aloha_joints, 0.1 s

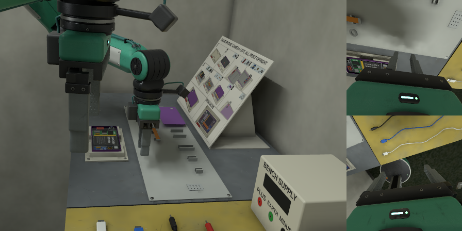R joints 54 56 -64 128 -108 98 -114, 437 -245 262, 0 0 -100, 0 -100 0, 110. L joints 37 29 -62 93 46 -89 61, 528 138 48, -1 0 -100, 13 -99 0, 35. Torso joints 801. Base. Camera 496 -703 451, 11 93 -35, 99 -8 10
[0.652, 0.503, -1.090, 1.631, 0.798, -1.557, 1.064, 0.31, 0.947, 0.984, -1.115, 2.239, -1.884, 1.709, -1.987, 1.00, 0.801, 0.000, 0.000, 0.000]

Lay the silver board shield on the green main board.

[0.711, 0.388, -1.093, 1.478, 0.789, -1.551, 1.030, 0.31, 0.946, 0.984, -1.114, 2.239, -1.883, 1.708, -1.987, 1.00, 0.801, 0.000, 0.000, 0.000]
